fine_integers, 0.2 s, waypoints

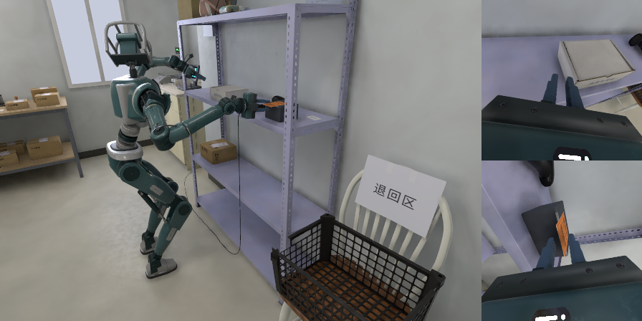R 480 -577 1096, 99 -1 -13, 13 1 99, 26. L 487 125 1145, 78 -32 -54, -40 -92 -3, 16. Base. Camera -317 -1678 1406, 47 79 -40, 85 -52 -3
48015,-57699,109606,12994,12979,11290,2561,48675,12547,114457,25531,-5538,14137,1642,0,0,0

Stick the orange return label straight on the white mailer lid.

47986,-57687,109604,13022,13003,11248,0,48702,12545,114400,25532,-5538,14136,42,4,-26,-1
